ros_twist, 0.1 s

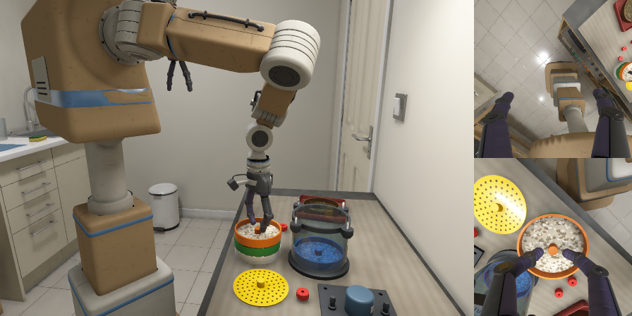R 261 -364 97, 0 0 -100, 23 97 0, 30, tips 0 -24 146, 0 23 147. L 327 117 444, 0 0 -100, 0 -100 0, 126, tips 0 75 146, 0 -74 147. Base. Camera -247 -875 467, 63 73 -25, 76 -65 -2

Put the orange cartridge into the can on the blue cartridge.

right_twist: {linear: {x: -0.002, y: -0.002, z: -0.032}, angular: {x: 0.00, y: 0.00, z: 0.00}}
right_gripper: {position: 0.020}
right_thumb: {thumb_x: 0.000, thumb_y: 0.026, thumb_z: 0.000}
right_index: {index_x: 0.000, index_y: -0.030, index_z: 0.000}
left_twist: {linear: {x: 0.000, y: 0.000, z: 0.000}, angular: {x: 0.00, y: 0.00, z: 0.00}}
left_gripper: {position: 0.126}
left_thumb: {thumb_x: 0.000, thumb_y: 0.000, thumb_z: 0.000}
left_index: {index_x: 0.000, index_y: 0.000, index_z: 0.000}
cmd_vel: {linear: {x: 0.000, y: 0.000}, angular: {z: 0.00}}
